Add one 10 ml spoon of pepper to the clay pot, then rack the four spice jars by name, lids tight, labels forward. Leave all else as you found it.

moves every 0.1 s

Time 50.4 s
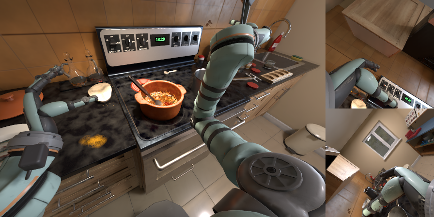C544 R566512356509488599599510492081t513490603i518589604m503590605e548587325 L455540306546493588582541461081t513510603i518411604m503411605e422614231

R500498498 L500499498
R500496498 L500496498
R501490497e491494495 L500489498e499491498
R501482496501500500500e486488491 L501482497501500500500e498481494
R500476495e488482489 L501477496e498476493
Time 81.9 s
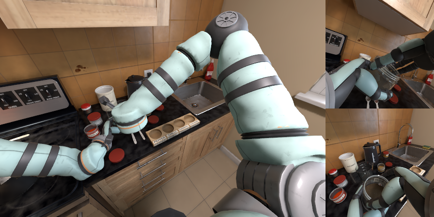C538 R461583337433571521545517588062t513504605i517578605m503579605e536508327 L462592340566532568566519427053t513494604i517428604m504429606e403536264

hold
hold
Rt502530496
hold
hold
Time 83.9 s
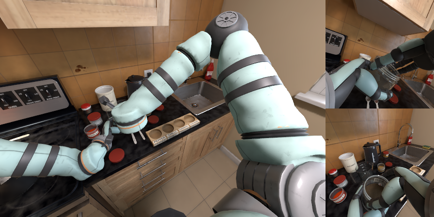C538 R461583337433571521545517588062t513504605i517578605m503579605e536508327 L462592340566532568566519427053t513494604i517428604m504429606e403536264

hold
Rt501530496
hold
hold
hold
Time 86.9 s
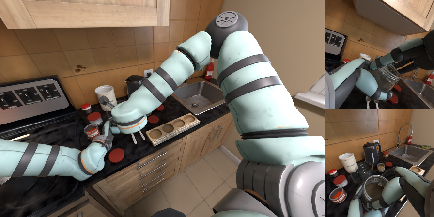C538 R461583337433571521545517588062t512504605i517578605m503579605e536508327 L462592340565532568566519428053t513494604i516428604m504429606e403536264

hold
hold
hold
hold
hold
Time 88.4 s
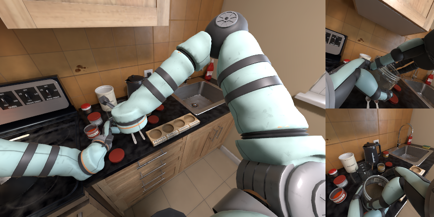C538 R461583337433571521545517588062t512504605i517578605m503579605e536508327 L462592340565532568566519428053t513494604i516428604m504429606e403536264

hold
hold
hold
hold
hold
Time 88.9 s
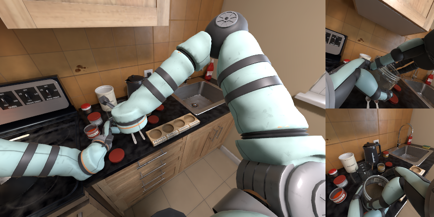C538 R461583337433571521545517588062t512504605i517578605m503579605e536508327 L462592340565532568566519428053t513494604i516428604m504429606e403536264

hold
hold
hold
hold
hold
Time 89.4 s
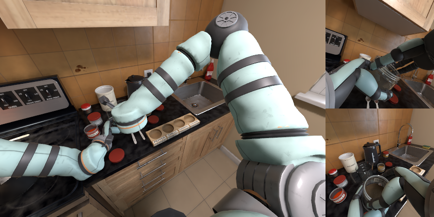C538 R461583337433571521545517588062t512504605i517578605m503579605e536508327 L462592340565532568566519428053t513494604i516428604m504429606e403536264

hold
hold
hold
hold
hold
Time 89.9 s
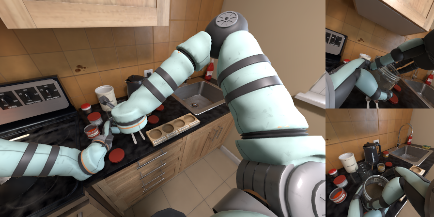C538 R461583337433571521545517588062t512504605i517578605m503579605e536508327 L462592340565532568566519428053t513494604i516428604m504429606e403536264

hold
hold
hold
hold
hold
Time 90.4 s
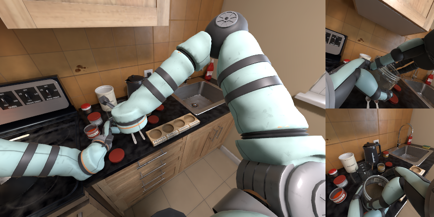C538 R461583337433571521545517588062t512504605i517578605m503579605e536508327 L462592340565532568566519428053t513494604i516428604m504429606e403536264

hold
Rt500521498i500484500m501490500
Rt500506500i500495500m500497500
Rt500499500i500501500m500501500
Rt500499500i500501500m500501500
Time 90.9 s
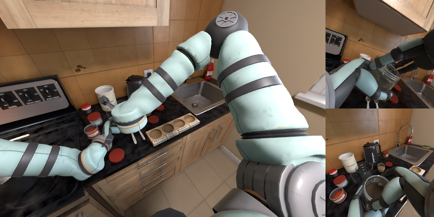C538 R461583337433571521545517588066t512502604i517581605m502581605e536508327 L462592340565532568566519428053t513494604i516428604m504429606e403536264

Rt500499500i500501500m500502500
Rt500498500i500501500m500502500
Rt500493500i500505500m501506500
Rt501488499i500506500m501509500
Ri501506499m501506500
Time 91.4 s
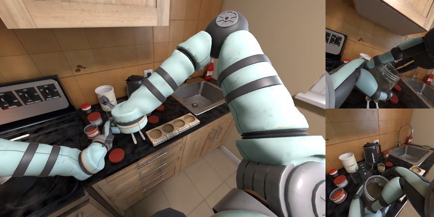C538 R461583337432571521545517588081t512492604i517588604m503589605e536508327 L462592340565532568566519428053t513494604i516428604m503429606e403536264

hold
hold
hold
hold
hold
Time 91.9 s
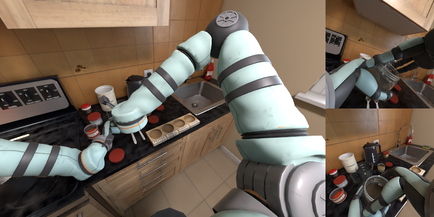C538 R461583337433571521545517588081t513489603i518588605m504590605e536508327 L462592340565532568566519428053t513494604i516428604m503429606e403536264

hold
hold
Ri500502499
hold
hold
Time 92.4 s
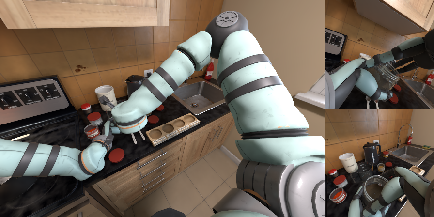C538 R461583337433571521545517588081t513489603i518588605m504590605e536508327 L462592340565532568566519428053t513494604i516428604m503429606e403536264

Rt500501500i500503499
R501498499
R502492499
R505484499i501500500
R509476500i500499500
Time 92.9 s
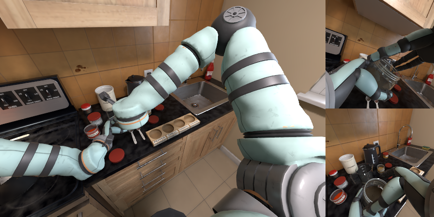C538 R462579337433571521545517588081t513490603i518590604m504590605e539507326 L462592340566532568566519427053t513494604i516428604m503429606e404536264

R514473503498502499500
R524479512494508497500e527490494
R534490522490514496500e529496497
R540503529486518496500
R542512533484520496500
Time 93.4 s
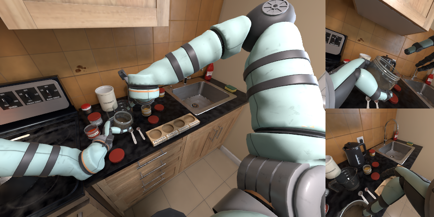C538 R479574349442578521564528571081t513490603i518590604m504590605e555504325 L462592341565532568566519427053t513494604i516428604m503429606e403536265

R543515534483520497500
R544515534483520499500
R545515533484521500500
R544515532484521502500
R544515533484521504500
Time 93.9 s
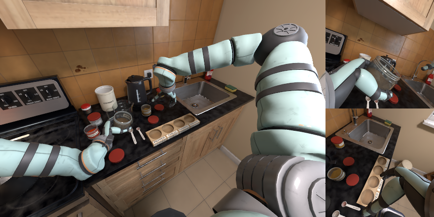C538 R504584368448584516584546529081t513490603i518590604m504590605e570513327 L462592340565533568566519428053t513494604i516428604m503429606e403536264

R544515533485521506500
R544515533486520508500
R545515533487520509500
R545516532488521511500
R542515530489520511500e506517504
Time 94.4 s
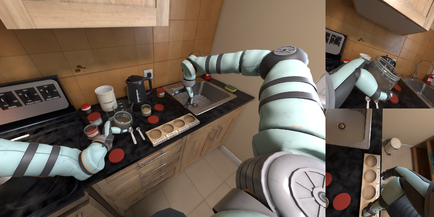C538 R528593387439578515576563481081t513490603i518590604m504590605e580524327 L462593340565533568566519428053t513494604i516428604m503429606e403536264

R534511524492516509500e501513504
R523507516496511507500
R511502507499505504500
hold
R499498498
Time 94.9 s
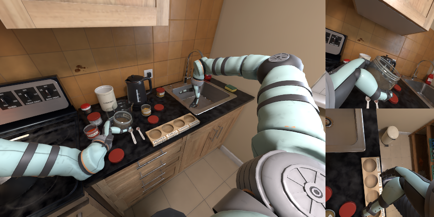C538 R537596394435573519566568467081t513490603i518590604m504590605e581528328 L462592340565533568566519427053t513494604i516428604m503429606e403536264

hold
hold
hold
B494502500
B482507500
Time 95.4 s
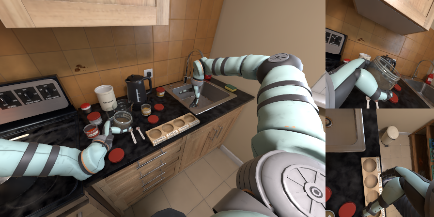C539 R537597393435574518566567467081t513490603i518590604m504590605e581528327 L462593340565533568566518427053t513494604i516428604m503429606e403536263

B468513500
B458517499
B455518499
B461516499
B472511500
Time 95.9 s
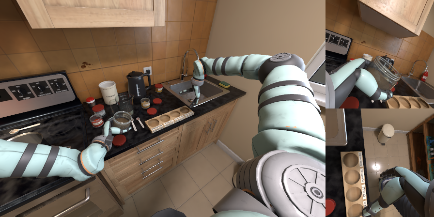C538 R536594395434573520566568469081t513490603i518590604m504590605e581528334 L461591341565532569566520428053t513494604i516428604m503429606e402536270

B487505500
B499501503
B503499509
B503500515
B504501522
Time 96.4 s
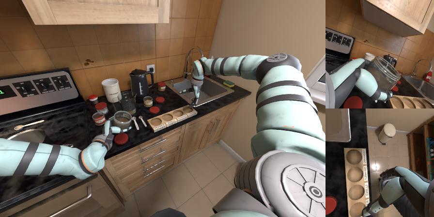C539 R537598394435574518566567467081t513490603i518590604m504590605e581528325 L462593340565533568566518427053t513494604i516428604m503429606e404536262

B504502529
B504502535
B506503540
B508503546
B508503552
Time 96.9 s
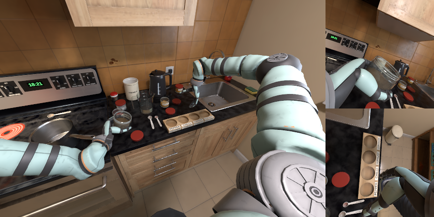C538 R536596395435573519566567468081t513490603i518590604m504590605e583528327 L461592341565533568566519428053t513494604i516428604m503429606e404536266

B509503557
B509503562
B510504566
B510505570
B511505572
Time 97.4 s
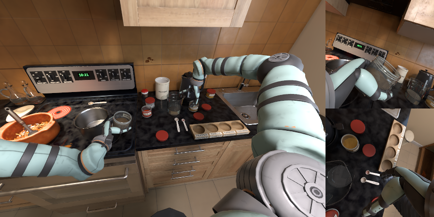C538 R536596394435573519566567468081t513490603i518590604m504590605e584528326 L461592340565532568566519428053t513494604i516428604m503429606e404536267

B511505576
B512505578
B512505580
B512505581
B512505583
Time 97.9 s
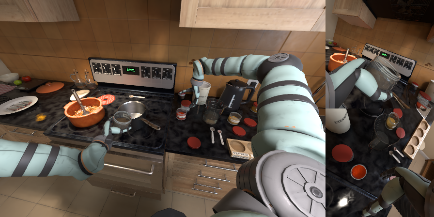C538 R537596394435573519566567468081t513490603i518590604m504590605e585528325 L462592340565533568566519427053t513494604i516428604m503429606e404536266

B512505583
B512505582
R500498498 B513505581
B512505581
B512505579
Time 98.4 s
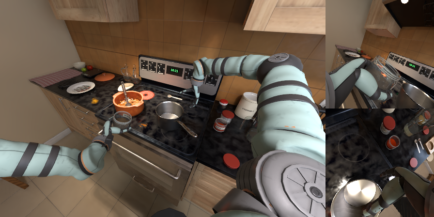C539 R537596394435573519566567468081t513490603i518590604m504590605e585528325 L462592340565533568566519427053t513494604i516428604m503429606e405536266

B511505576
B511505572
B511504569
B510504566
B509504561
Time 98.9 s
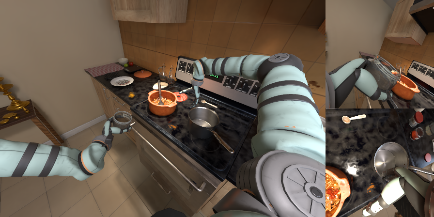C538 R537596394435573519566567468081t513490603i518590604m504590605e584528326 L462592340565533568566519427053t513494604i516428604m503429606e404536266

B508503557
B508503552
B507503546
B506502540
B505502534
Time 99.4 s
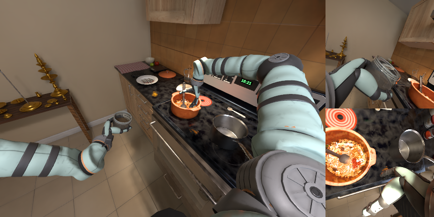C538 R537596394435573519567567468081t513490603i518590604m504590605e583528327 L462592340566532568566519427053t513494604i516428604m503429606e404536265

B504502528
B503501522
B503501515
B502501508
B501498503
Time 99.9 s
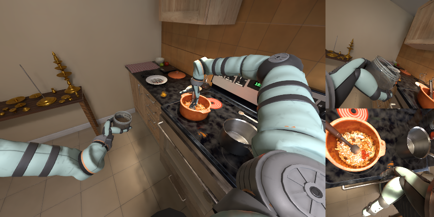C538 R537596394435573519567567468081t513490603i518590604m504590605e581528328 L462592340565532568566519427053t513494604i516428604m503429606e403536264

B503488500
B507473500
B511460500
B514451500
B515448500
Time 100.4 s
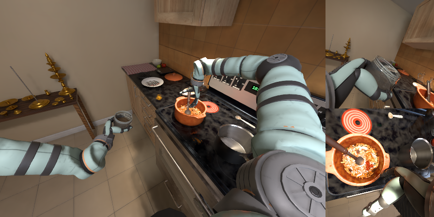C538 R537596395435573519566567468081t513490603i518590604m504590605e579529328 L462592341566532568566519427053t513494604i516428604m503429606e402536263

B514451501
B512459501
B509472500
B504487500
hold
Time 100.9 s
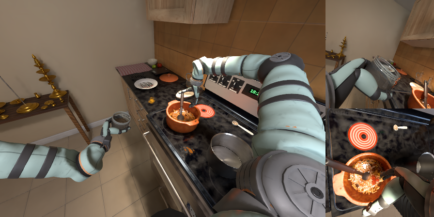C539 R535597393435573519566567468081t513490603i518590604m504590605e579528326 L460592339565533568566519428053t513494604i516428604m503429606e400536261

hold
hold
hold
hold
hold
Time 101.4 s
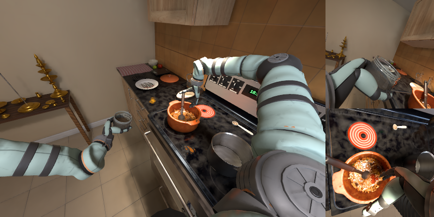C538 R537597394435573519566567468081t513490603i518590604m504590605e581528328 L462592341565533568566519427053t513494604i516428604m503429606e403536264

hold
hold
hold
L499498498
hold
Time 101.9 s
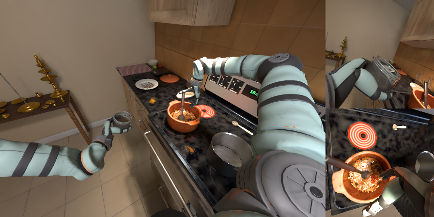C538 R537596394435573519566567468081t513490603i518590604m504590605e581528329 L462592341565532568566519428053t513494604i516428604m503429606e403536264

hold
hold
hold
hold
hold
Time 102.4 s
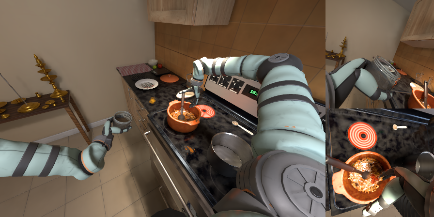C538 R537596394435573519566567468081t513490603i518590604m504590605e581528328 L462592340565533568566519428053t513494604i516428604m503429606e403536264

hold
hold
hold
hold
hold
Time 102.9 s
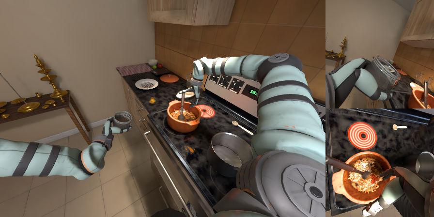C538 R537596394435573519566567468081t513490603i518590604m504590605e581528328 L462592340565533568566519427053t513494604i516428604m503429606e403536264

hold
R500498498
hold
hold
hold
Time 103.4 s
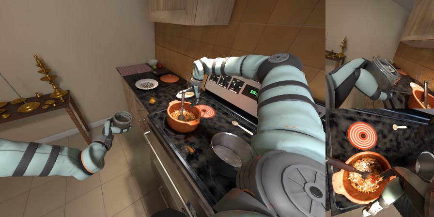C538 R537596394435573519566567468081t513490603i518590604m504590605e581528328 L462592341565533568566519428053t513494604i516428604m503429606e403536264

hold
hold
hold
hold
hold
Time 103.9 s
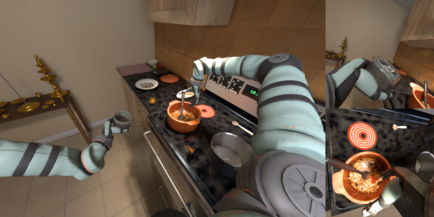C538 R537596394435573519566567468081t513490603i518590604m504590605e581528328 L462592340565533568566519427053t513494604i516428604m503429606e403536264

hold
R511501500501500498500t500510501i500490501m500495500
R525504502502501496500t500515501i500485501m500489500
R539507504502501495500t500516501i500484501m500487500
R549510505503501493500t500514500i500486500m500488500
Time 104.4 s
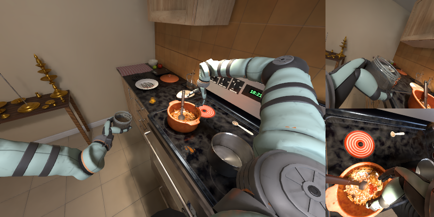C538 R550600396440577521570564469058t513505604i518573605m504578605e584529327 L462592341565533568566519427053t513494604i516428604m503429606e403536264

R553512504503499492500t500513500i500486500m500488500
R554512501502496492500t500506500i500494500m500488500
R554513498502493492500t500505500i500495500m500489500
R553514495501490491500t500503500m500495500
R552514491500486491500t500503500m500496500
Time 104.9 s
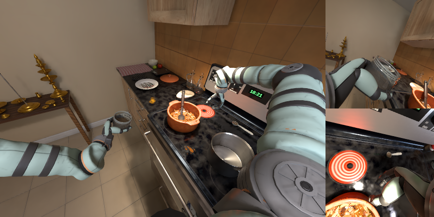C538 R581608396449585516583553481035t513515604i518563605m504563605e591533323 L462592340565533568566519427053t513494604i516428604m503429606e403536264

R551514487500482491500t500503500i500497500m500499500
R550515483500479491500t501514498i500491499m500495499
R549516479499476491500t500502500i500499500m500499500
R547516477499474490500t500498500i500502500
R546515476500472490500
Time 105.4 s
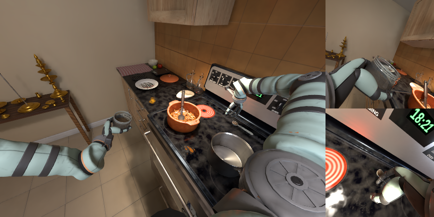C538 R609619386463593495590538520028t513520604i518560605m504561605e600535316 L461592341565533568566519427053t513494604i516428604m503429606e403536264

R545515475501471490500
R544515475502472490500
R536512479503477492500
R525508484502484495500
R512503491501492497500
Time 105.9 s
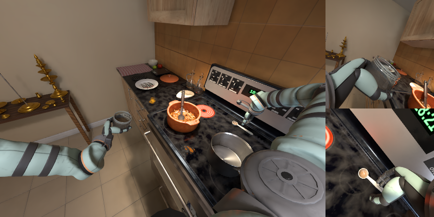C538 R628626376480597486578524558031t513518604i518561605m504561605e608536308 L461592341565533568566519428053t513494604i516428604m503429606e402536264

hold
hold
R499498499
hold
hold
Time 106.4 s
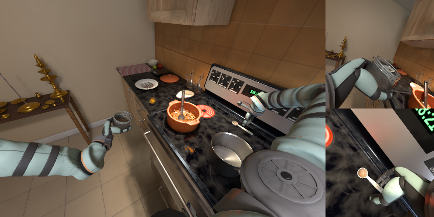C538 R629626376481597486578524558031t513518604i518561605m504561605e608536307 L461592341565533568566519428053t513494604i516428604m503429606e403536264

hold
hold
hold
hold
hold
